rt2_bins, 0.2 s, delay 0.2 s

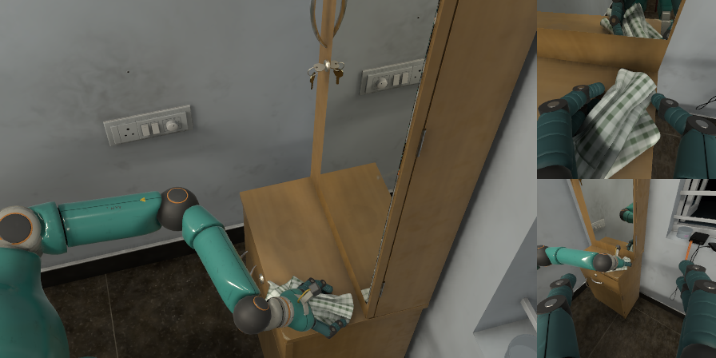R 425 -228 978, 78 53 -34, 56 -83 0, 126, tips 0 -75 146, 12 74 147, -12 74 147. L 725 7 693, 77 18 -61, 17 -98 -8, 62, tips 0 41 146, 12 -36 148, -12 -41 147. Camera 427 -601 2019, 15 58 -80, 97 -26 0

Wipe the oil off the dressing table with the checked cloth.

0 128 128 128 128 128 128 0 128 128 128 128 128 128 128 128 128 119 130 149 128 128 128 80 128 135 128 128 121 128 128 122 128
